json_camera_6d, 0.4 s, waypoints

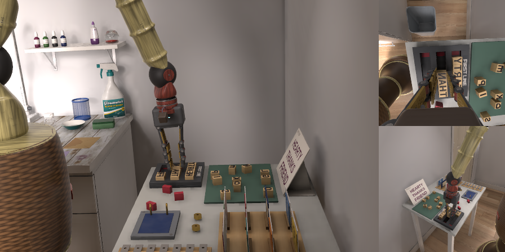R -42 111 1482, 13 96 26, 99 -10 -13, 26. Base. Camera 550, -6 -96 -27
{"arm": {"position": [-0.042, 0.111, 1.482], "rotation": [0.096, -0.271, 0.958, 0.986, -0.103, -0.128], "gripper": 0.026}, "base": [0.000, 0.000, 0.000]}

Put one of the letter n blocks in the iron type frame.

{"arm": {"position": [-0.040, 0.121, 1.481], "rotation": [0.096, -0.271, 0.958, 0.992, -0.049, -0.114], "gripper": 0.030}, "base": [0.000, 0.000, 0.000]}
